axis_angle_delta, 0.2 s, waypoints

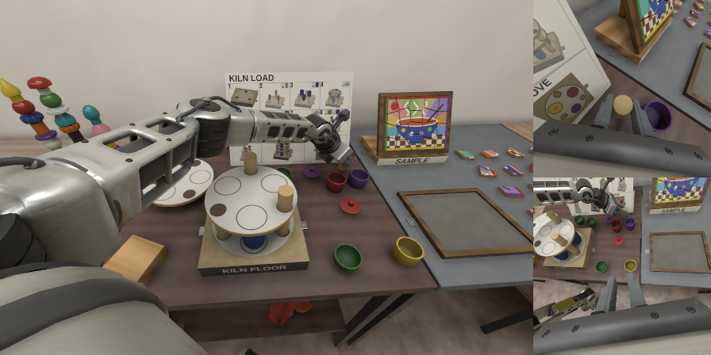R 399 -166 275, 41 50 -77, 77 -64 -1, 19. L 705 115 54, 61 -35 -71, -50 -87 0, 30. Base. Head 32 42. Camera 111 44 472, 63 39 -68, 53 -85 0

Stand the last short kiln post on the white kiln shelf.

right position: 0.0 0.0 0.0
left position: -1.1 0.4 4.4; rotation: -0.03 -0.06 -1.00 1.3; gripper: 2.2
base: 0.0 0.0 0.0
head: 0.1 -0.1
